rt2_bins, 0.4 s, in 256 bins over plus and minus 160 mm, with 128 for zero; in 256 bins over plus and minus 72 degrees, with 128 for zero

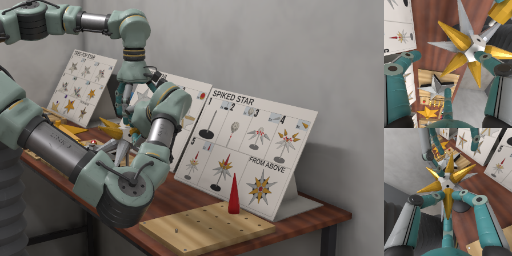R 491 -171 210, 30 84 -45, 41 -54 -74, 18, tips 0 -15 146, 14 9 145, -16 10 146. L 574 -58 216, -1 0 -100, -86 -51 0, 114, tips 0 65 147, 57 -32 146, -56 -33 147. Base. Camera -464 -1342 595, 68 69 -25, 72 -70 0

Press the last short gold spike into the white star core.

0 127 129 128 128 128 128 224 128 128 128 128 128 128 128 128 127 128 129 116 128 128 128 51 128 128 128 128 128 128 128 128 128 128 128 128
